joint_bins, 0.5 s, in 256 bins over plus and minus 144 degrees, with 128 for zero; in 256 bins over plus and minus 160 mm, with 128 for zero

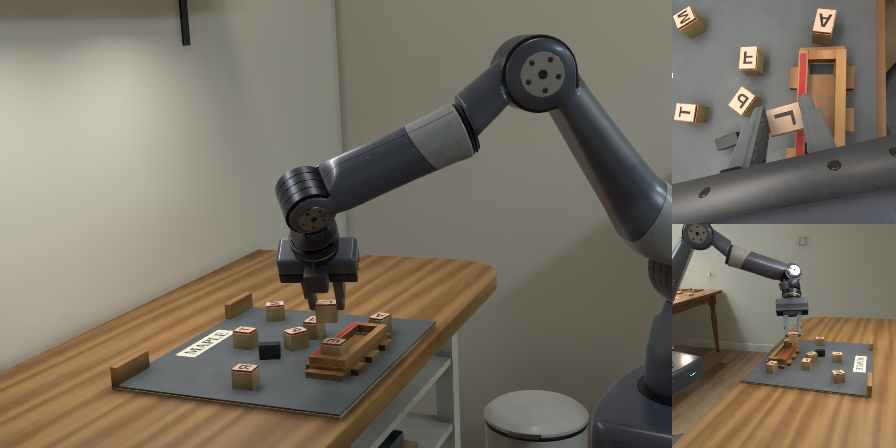R joints -38 44 67 -37 80 112, 545 209 98, 28 -54 -80, -89 -45 -1, 31. Torso joints 385. Camera -229 1290 485, 56 -81 -20, -83 -56 -5

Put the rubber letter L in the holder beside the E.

127 131 125 132 136 140 46 128
